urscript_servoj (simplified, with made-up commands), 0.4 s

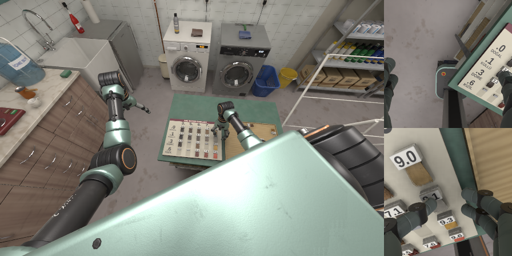R joints 6 19 77 24 -98 134, 389 -353 49, -23 10 -97, -74 -67 11, 30, tips 0 -23 144, 12 25 146, -12 25 147. L joints 44 -17 60 -12 -105 99, 614 92 252, 0 0 -100, 0 -100 0, 126, tips 0 75 145, 12 -74 147, -12 -74 147. Torso joints 945. Base. Head -24 60. Camera 113 -27 830, 45 -20 -87, -41 -91 0
right: servoj([0.1108, 0.3367, 1.3417, 0.4230, -1.7082, 2.3419])
right: rq_move(194)
right: set_thumb([0.000, -0.023, 0.144])
right: set_index([0.012, 0.025, 0.146])
right: set_middle([-0.012, 0.025, 0.147])
left: servoj([0.7649, -0.2934, 1.0504, -0.2181, -1.8316, 1.7211])
left: rq_move(0)
left: set_thumb([0.000, 0.075, 0.145])
left: set_index([0.012, -0.074, 0.147])
left: set_middle([-0.012, -0.074, 0.147])
set_torso([0.945])
set_base([0.000, 0.000, 0.0000])
set_head([-0.4195, 1.0477])

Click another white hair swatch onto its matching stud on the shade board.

right: servoj([0.1243, 0.3219, 1.2885, 0.4012, -1.6818, 2.3279])
right: rq_move(179)
right: set_thumb([0.000, -0.030, 0.147])
left: servoj([0.7755, -0.2932, 1.0323, -0.2160, -1.8260, 1.7255])
set_torso([0.944])
set_base([0.000, 0.000, -0.0001])
